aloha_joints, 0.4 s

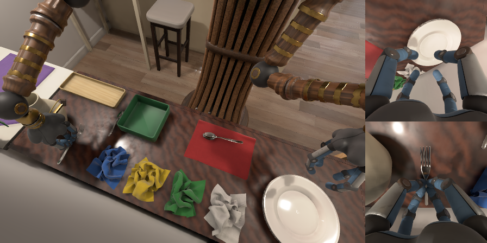R joints 56 68 -96 59 73 -75 -39, 736 -553 40, -3 0 -100, 69 72 -2, 7, tips 0 -13 179, 14 1 179, 0 13 179, -14 0 179. L joints -51 21 85 132 -8 -115 -123, 543 398 188, 37 0 -93, -14 99 -6, 60, tips 0 40 179, 39 0 179, 0 -39 179, -40 0 179. Torso joints 451. Base. Camera 817 0 745, -44 -15 -88, -36 93 2
[-0.887, 0.360, 1.490, 2.306, -0.138, -2.016, -2.151, 0.31, 0.000, 0.040, 0.179, 0.039, 0.000, 0.179, 0.000, -0.039, 0.179, -0.040, 0.000, 0.179, 0.975, 1.179, -1.678, 1.032, 1.280, -1.311, -0.683, 0.04, 0.000, -0.013, 0.179, 0.014, 0.001, 0.179, 0.000, 0.013, 0.179, -0.014, 0.000, 0.179, 0.451, 0.000, 0.000, 0.000]

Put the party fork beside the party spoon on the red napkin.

[-0.887, 0.360, 1.490, 2.306, -0.138, -2.015, -2.151, 0.31, 0.000, 0.040, 0.178, 0.040, 0.000, 0.179, 0.000, -0.040, 0.179, -0.040, 0.000, 0.179, 0.980, 1.174, -1.679, 1.037, 1.272, -1.297, -0.696, 0.10, 0.000, -0.020, 0.179, 0.020, 0.000, 0.179, 0.000, 0.019, 0.179, -0.020, 0.000, 0.179, 0.451, 0.000, 0.000, 0.000]
